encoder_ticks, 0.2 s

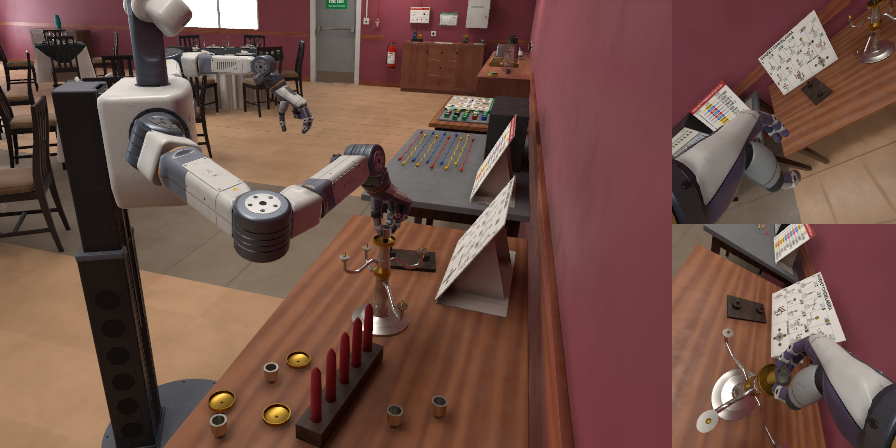R joints 67 56 -67 106 70 -62 15, 572 -209 263, 0 0 -100, 83 55 0, 21, tips 14 28 124, 25 65 125, 6 65 124, -10 40 59, -21 40 53. L joints 38 105 -32 120 106 -54 -5, 429 400 373, 0 0 -100, -91 42 0, 55, tips 15 -12 125, 24 -82 125, 6 -82 126, -10 -40 66, -21 -39 59. Torso joints 721. Base. Camera 223 -1291 769, 19 90 -40, 98 -20 2
2815,2684,1291,3256,2845,1342,2221,21,14,28,124,25,65,125,6,65,124,-10,40,59,-21,40,53,2486,3238,1682,3412,3255,1439,1997,55,15,-12,125,24,-82,125,6,-82,126,-10,-40,66,-21,-39,59,721,0,0,2048

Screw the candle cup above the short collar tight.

2814,2649,1282,3320,2634,1204,2610,7,18,42,120,23,57,123,6,60,122,-10,41,57,-21,41,52,2485,3237,1682,3411,3255,1438,1996,55,15,-12,125,24,-82,125,6,-82,126,-10,-40,66,-22,-39,59,721,0,0,2048
